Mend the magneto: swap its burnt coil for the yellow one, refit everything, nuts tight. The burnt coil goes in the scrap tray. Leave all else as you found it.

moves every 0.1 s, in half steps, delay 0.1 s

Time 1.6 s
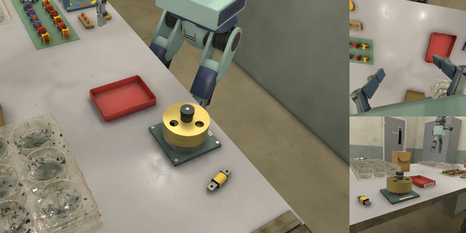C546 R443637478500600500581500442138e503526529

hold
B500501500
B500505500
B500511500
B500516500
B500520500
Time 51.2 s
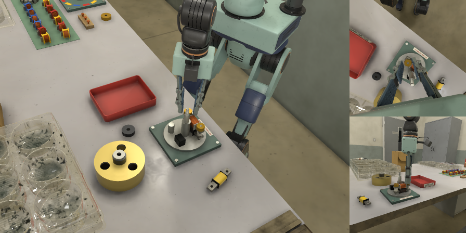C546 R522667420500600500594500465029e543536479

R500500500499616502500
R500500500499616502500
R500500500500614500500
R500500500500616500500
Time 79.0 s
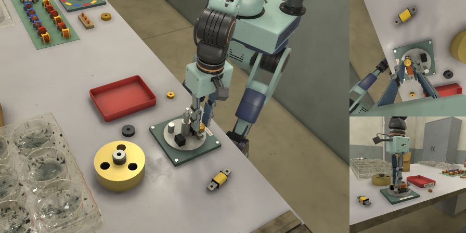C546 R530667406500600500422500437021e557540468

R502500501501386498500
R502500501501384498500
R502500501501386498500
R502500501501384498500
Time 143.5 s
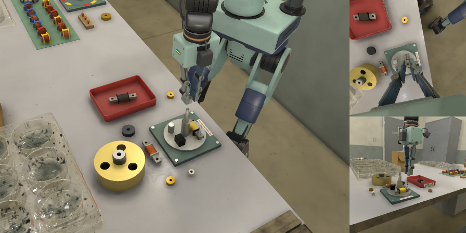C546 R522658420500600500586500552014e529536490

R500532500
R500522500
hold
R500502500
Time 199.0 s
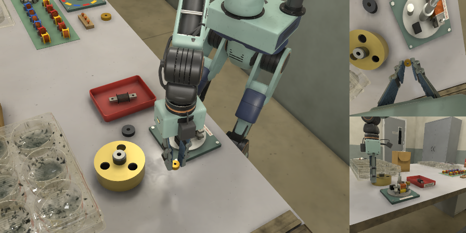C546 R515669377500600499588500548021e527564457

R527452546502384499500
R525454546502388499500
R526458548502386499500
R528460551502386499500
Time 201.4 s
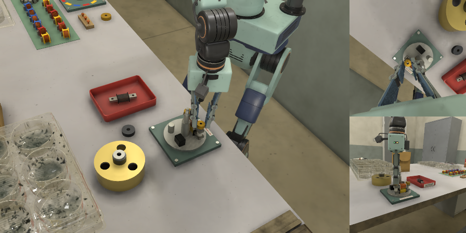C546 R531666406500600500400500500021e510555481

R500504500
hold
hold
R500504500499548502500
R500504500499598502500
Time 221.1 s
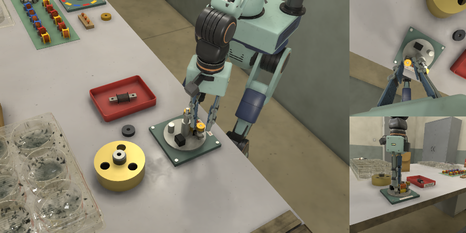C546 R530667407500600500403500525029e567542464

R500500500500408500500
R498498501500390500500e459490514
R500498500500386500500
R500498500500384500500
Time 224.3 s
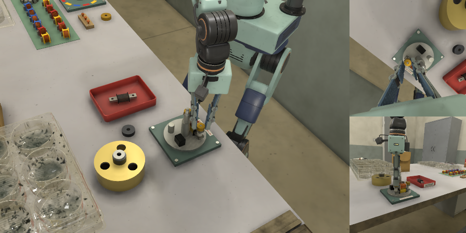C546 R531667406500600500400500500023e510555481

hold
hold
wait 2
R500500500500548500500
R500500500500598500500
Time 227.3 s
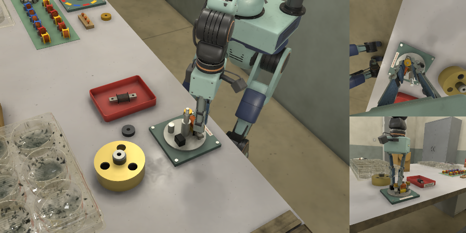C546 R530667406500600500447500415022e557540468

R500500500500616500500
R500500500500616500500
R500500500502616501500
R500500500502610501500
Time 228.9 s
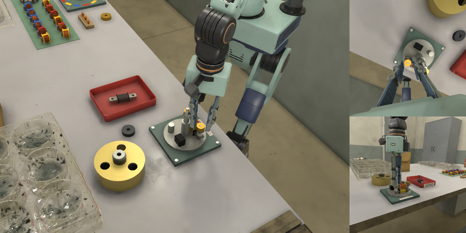C546 R530667406500600500404500527029e567542464

R500474500500482500500
R500446500500462500500
R496424499500434500500
R489418495500410500523
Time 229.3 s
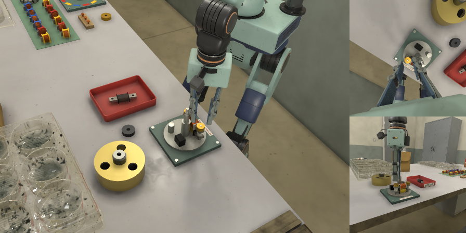C546 R530657406500600500400500499029e565538470

R465440483500398500500
R442470470500394500500
R422498459500396500500
R411512454500398500500
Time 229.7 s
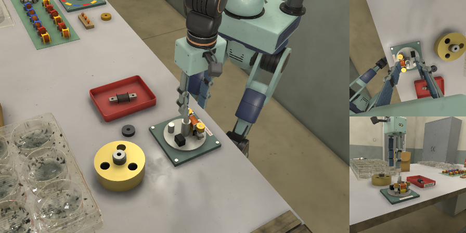C546 R521649402500600500424500436052e559537471

R409522453500398500500
R410528451500396500500
R411530452500396500500
R413532454498396499500
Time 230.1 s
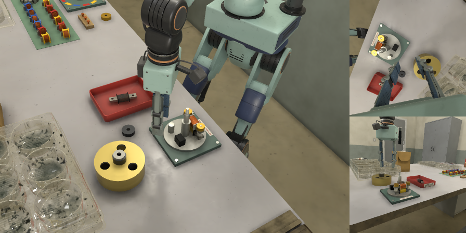C546 R501653391500600501490501401052e543548463

R413532454498400499500
R420528458498408499500
R436522467498424501500
R457514476498448501500
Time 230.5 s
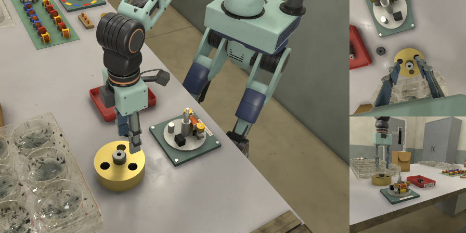C546 R484660382501600501558500419052e527567456

R477504486498472501500
R493502494
hold
hold
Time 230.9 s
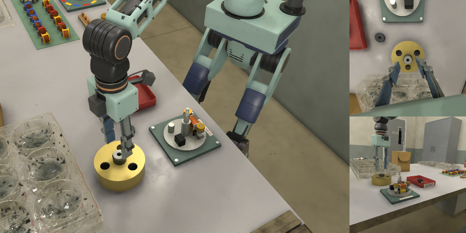C546 R479661379500600500572500431052e523574454

R501516498
R501532498
R500540500
R500536500
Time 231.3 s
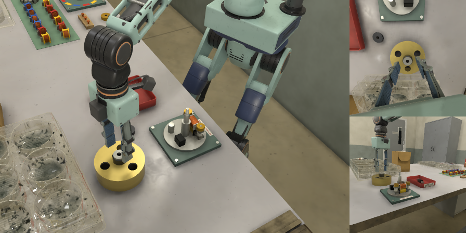C546 R479666379500600500572500430052e523576453

R500528500
R498520499
R500510500
hold
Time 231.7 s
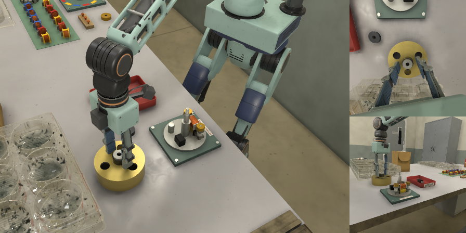C546 R479671379500600500572500430052e522578453

hold
R500500500500500500469
hold
hold
hold
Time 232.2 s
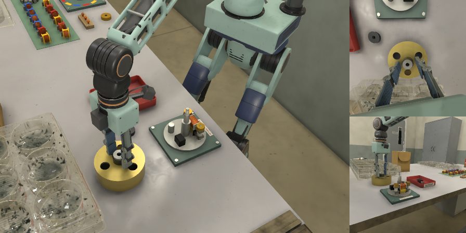C546 R479671379500600500572500430042e522578452

hold
hold
hold
hold
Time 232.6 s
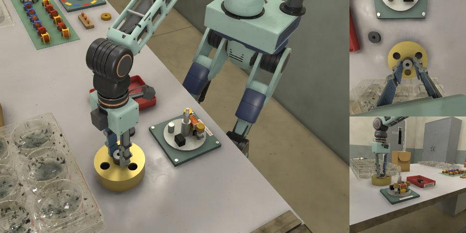C546 R479671379500600500572500430033e522578452

R503476503
R511452507
R526424517
R544406530
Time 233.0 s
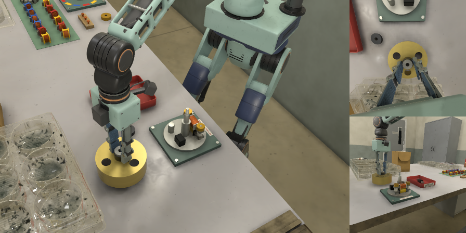C546 R481666380500600500572500430033e523575453

R555412542
R560422545
R564428548
R564426546
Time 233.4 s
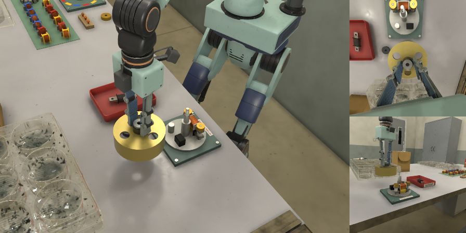C546 R493650389500600499572500430032e531555462

R566430549
R568438549
R571454552
R576474555
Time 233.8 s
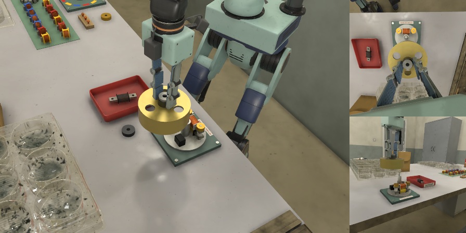C546 R509637401500600499572500430033e544536477

R570504550
R554530539
R526540519
R509536506
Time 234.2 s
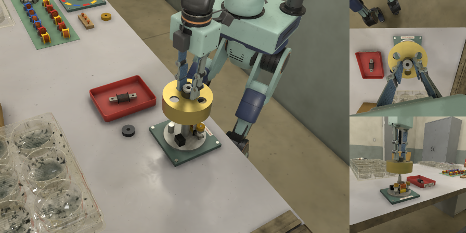C546 R521642410500600500572500430033e549532483

R500516500
hold
hold
R500492500
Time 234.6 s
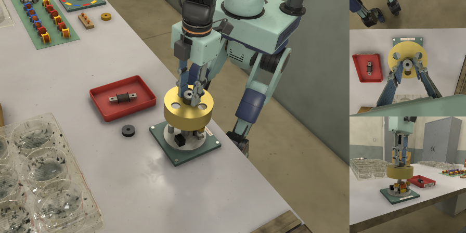C546 R521646410500600500572500430032e548533481

R500496500
R498506499
R498518499
R498520499
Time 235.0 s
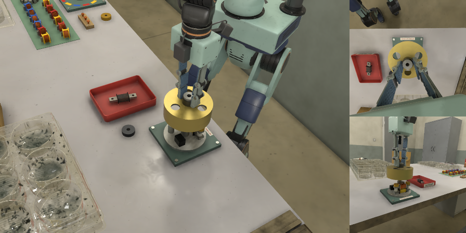C546 R521648410500600500572500430033e548533481

R499514502
R500502500
hold
hold
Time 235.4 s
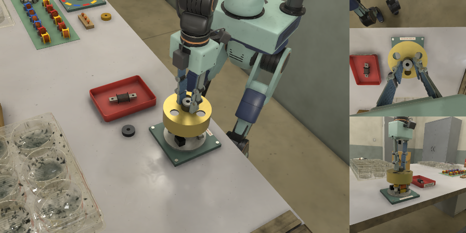C546 R520652409500600500572500430033e547535479

R501492502
R501494502
R499506502
R500516500
R500518500
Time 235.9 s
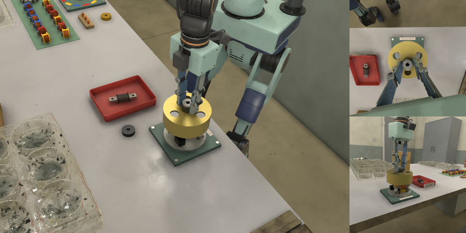C546 R520655409500600500572500430033e546535478

R502512501
R501508502
R499510502
R500512500
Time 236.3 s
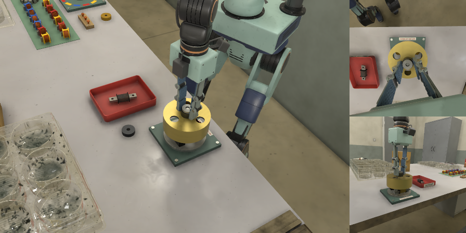C546 R521659409500600500572500430033e546537476

R499512502
R500506500
R500506500500500500519
R500502500
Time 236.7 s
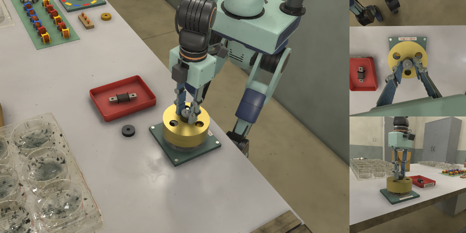C546 R520662409500600500572500430033e545538474

hold
hold
hold
hold
R499476502500486500500
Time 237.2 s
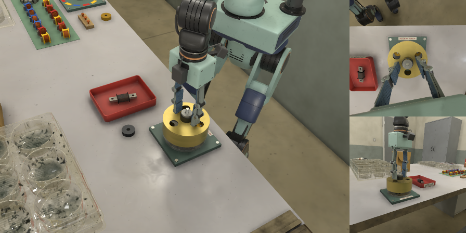C546 R520662409500600500572500430052e545538474

R498450501500470500500
R487430501500444500503
R472432503500420500500
R441456505500410500500
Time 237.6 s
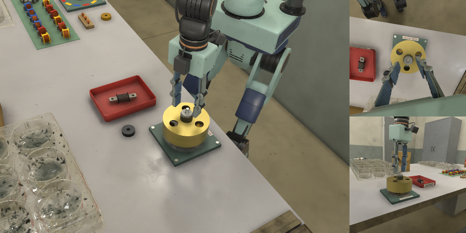C546 R519651410500600500590500456055e544534481

R417492509500412500500
R407524506501416498500e432528500
R409542507500414500500e425538495
R419558508500416500500
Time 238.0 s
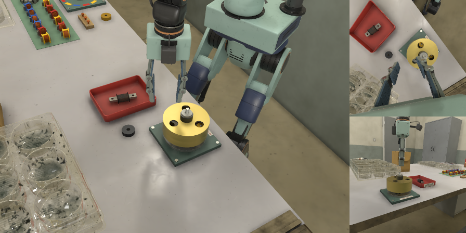C546 R501651411501600500598499521055e530540482

R428568506500418500500
R434574505499420502500
R445570504499428502500
R462558504499442502500
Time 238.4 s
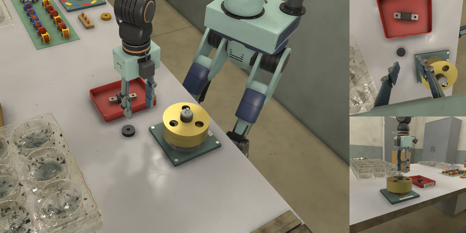C546 R487664412501600500573499568055e519548480

R477540502498460501500
R489520501498478501500
R498506501500492500500
hold
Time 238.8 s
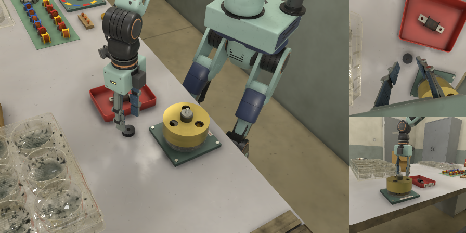C546 R481673413500600499548500588055e512554480

hold
R500526500
R500548500
R501550498
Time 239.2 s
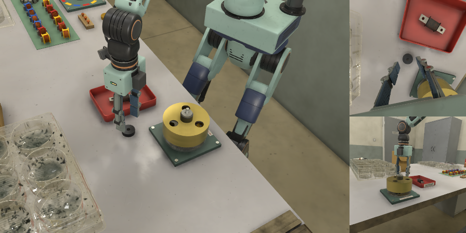C546 R481677413500600500547500588055e511557478

R500534500
R500518500
hold
hold
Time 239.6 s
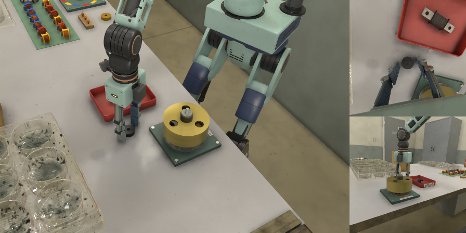C546 R481683413500600500547500588055e510559476

R500500500500500500470
hold
hold
hold
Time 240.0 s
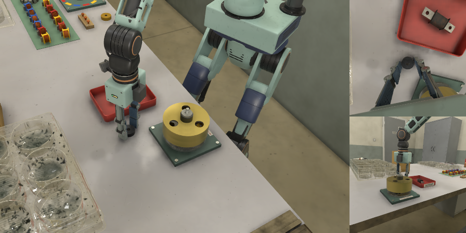C546 R481683413500600500547500588036e510559476

hold
hold
hold
hold
R500470500500482500500
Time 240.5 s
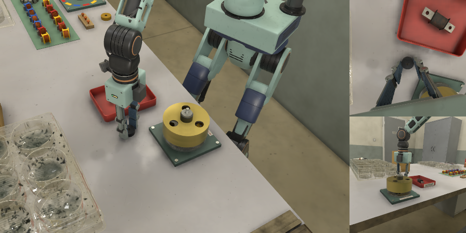C546 R481683413500600500547500588036e510559476

R502440501500458500500
R516414500500428500500
R535408499500406500500
R559410495500396500500
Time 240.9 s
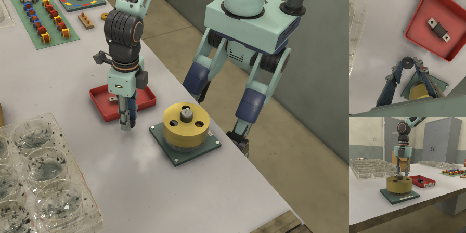C546 R483672413500600500518500598036e511554481

R576422493502396499500
R585428493502394499500
R586434494502396499500
R593452494501400498500
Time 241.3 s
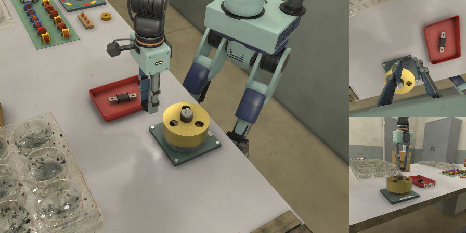C546 R498654411499600500443500582036e516545489

R596472490501404498500
R581486492501422498500
R557494495501446498500
R532498498501470498500
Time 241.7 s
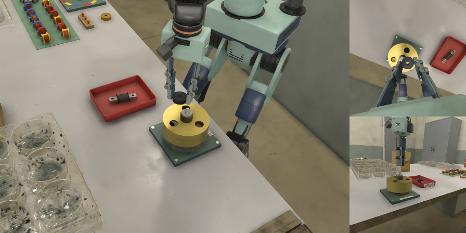C546 R519646410499600500402499522036e520541491

R511500499
hold
hold
R500520500
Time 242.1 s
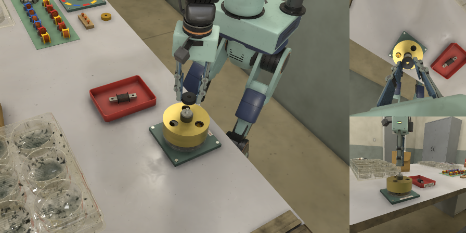C546 R521646410500600500401500514036e519542491

R500538500
R498538499
R500526500
R500520500
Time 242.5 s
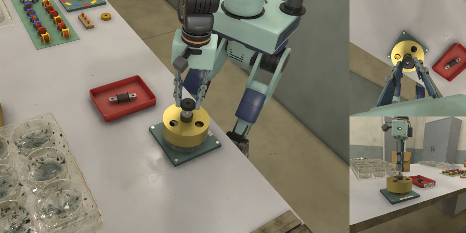C546 R521652410500600500401500514036e518544489

R500516500
R500508500
hold
hold
